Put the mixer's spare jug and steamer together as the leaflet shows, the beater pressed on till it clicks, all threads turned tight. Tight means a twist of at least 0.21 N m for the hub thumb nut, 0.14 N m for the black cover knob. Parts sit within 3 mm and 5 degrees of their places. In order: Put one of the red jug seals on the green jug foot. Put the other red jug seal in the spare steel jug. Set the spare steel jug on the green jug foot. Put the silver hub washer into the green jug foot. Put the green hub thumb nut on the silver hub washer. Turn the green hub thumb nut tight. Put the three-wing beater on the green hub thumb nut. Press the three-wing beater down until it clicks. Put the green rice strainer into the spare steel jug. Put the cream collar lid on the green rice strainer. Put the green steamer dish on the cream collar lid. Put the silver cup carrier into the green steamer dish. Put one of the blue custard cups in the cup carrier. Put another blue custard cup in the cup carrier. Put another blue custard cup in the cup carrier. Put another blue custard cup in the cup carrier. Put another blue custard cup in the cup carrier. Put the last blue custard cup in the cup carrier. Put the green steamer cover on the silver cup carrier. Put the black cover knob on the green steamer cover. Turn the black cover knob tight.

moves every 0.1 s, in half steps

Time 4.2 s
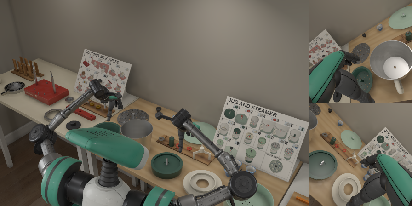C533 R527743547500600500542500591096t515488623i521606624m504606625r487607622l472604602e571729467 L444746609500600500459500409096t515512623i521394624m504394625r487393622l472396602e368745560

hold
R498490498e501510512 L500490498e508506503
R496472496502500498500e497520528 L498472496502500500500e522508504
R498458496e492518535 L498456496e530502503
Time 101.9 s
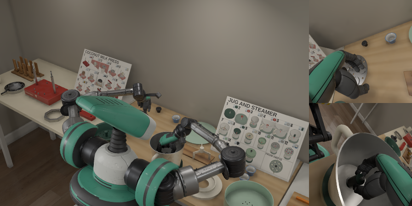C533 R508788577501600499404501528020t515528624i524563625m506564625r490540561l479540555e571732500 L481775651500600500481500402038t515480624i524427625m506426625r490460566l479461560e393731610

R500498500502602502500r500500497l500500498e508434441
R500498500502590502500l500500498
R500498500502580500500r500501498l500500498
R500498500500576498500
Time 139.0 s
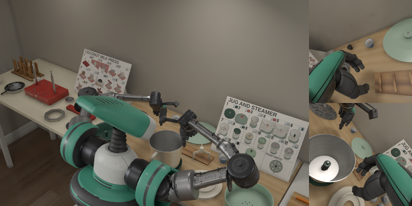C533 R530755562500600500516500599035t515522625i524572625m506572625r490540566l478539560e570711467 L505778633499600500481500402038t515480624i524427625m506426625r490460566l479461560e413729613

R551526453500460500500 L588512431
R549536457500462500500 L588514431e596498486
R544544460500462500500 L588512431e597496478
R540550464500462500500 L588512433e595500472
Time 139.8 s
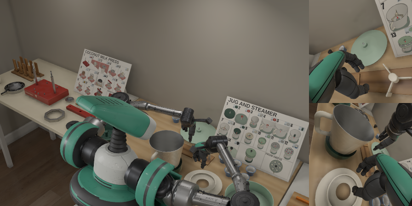C533 R546776548500600500462500592035t515522625i524572625m506572625r490540566l478539560e569733444 L542784606499600500481500402038t515480624i524427625m506426625r490460566l479461560e452730603

R516580484500462500500 L577518440
R511586487500462500500 L559516454
R509584491500464498500 L539514470
R505568494500472498500 L517506488
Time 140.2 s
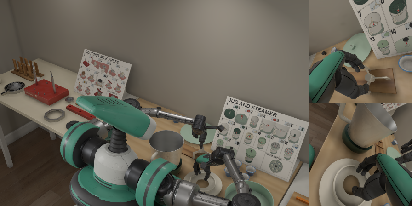C533 R549794546500600500439500579035t515522625i524572625m506572625r490540566l478539560e569736445 L554787597499600500481500402038t515480624i524427625m506426625r490460566l479461560e465734593

R500548498500482500500
R498524500500492500500
hold
hold
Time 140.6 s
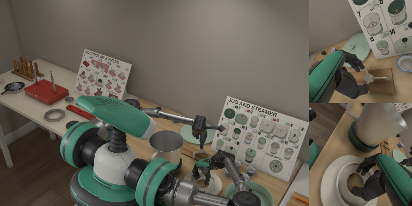C533 R549798546500600500435500576035t515522625i524572625m506572625r490540566l478539560e570737447 L554787597500600500481500402038t515480624i524427625m506426625r490460566l479461560e465734592

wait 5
Rt500499500i500501501
Rt500490501i500512500m500506500r500500502
Rt500470499i499533495m500523499r499504520l501498507
Rt500455491i498543489m499541493r496532545l498512535
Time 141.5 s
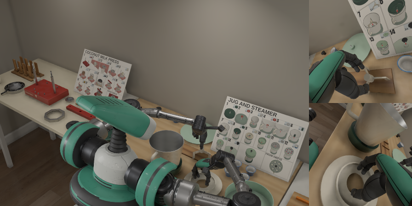C533 R549798546500600500435500576059t514510626i524587625m506581625r490540573l479538562e570737447 L554787597500600500481500402038t515480624i524427625m506426625r490460566l479461560e465734593

Rt499458485i497538486m498544487r495571540l493551544
Rt499471483i498526486m498534484r498583513l490581518
Rt500487489r501556492l493567490
Rt501494494l498531482
